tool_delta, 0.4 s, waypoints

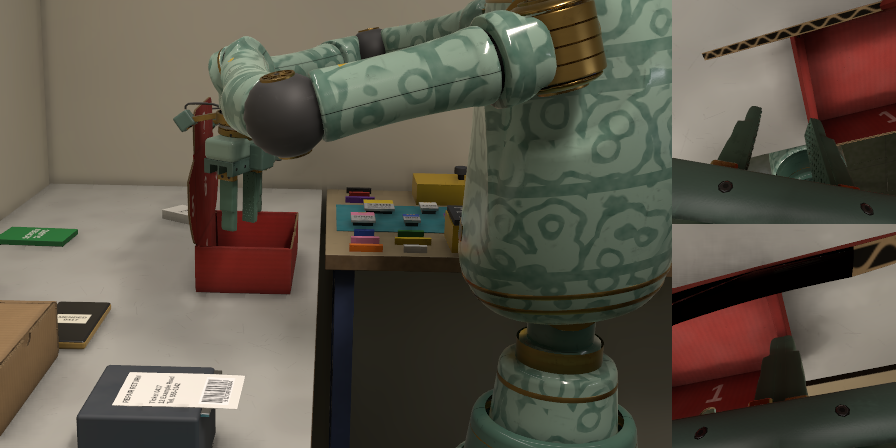R -127 376 1593, 0 100 0, 1 0 100, 0. L -128 337 1340, -2 100 4, 46 -3 89, 42. Base. Camera 1260, 1 25 97, 100 -2 0

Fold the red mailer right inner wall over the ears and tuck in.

R499499518500500500500 L485471494496504555528 B500500500
